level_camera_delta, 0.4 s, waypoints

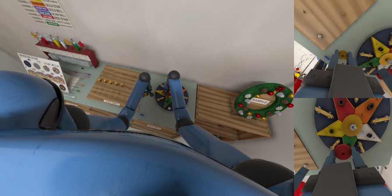R 170 752 426, -1 100 0, 96 1 -27, 52. L -17 754 415, 0 100 0, 93 0 37, 29. Base. Camera 881, 0 89 45, 100 0 0

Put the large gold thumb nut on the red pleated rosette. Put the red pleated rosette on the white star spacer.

R498500500500498499490 L498500501500500500471 B500447499
